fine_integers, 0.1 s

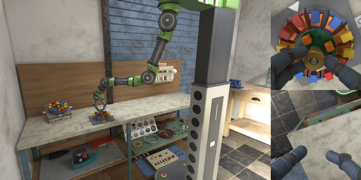R 268 -477 319, 0 0 -100, 24 97 0, 66, tips 0 -21 146, 12 104 128, -12 21 147. L 431 606 87, -2 -3 -100, 55 84 -4, 22, tips 0 19 145, 12 -20 147, -12 -20 147. Base. Camera -700 905 519, 85 -48 -23, -49 -87 -1
26787,-47721,31878,3851,31151,66,6643,0,-2122,14564,1151,10368,12813,-1152,2095,14698,43142,60606,8654,-8936,-29987,618,2194,0,1911,14529,1152,-1994,14682,-1152,-1993,14668,0,0,0

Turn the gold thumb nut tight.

26765,-47711,31886,3853,31151,60,6579,0,-2137,14581,1152,10403,12837,-1151,2087,14703,43153,60711,8675,-7197,-30463,636,2368,0,2116,14531,1152,-2145,14683,-1151,-2142,14671,9,-20,-2
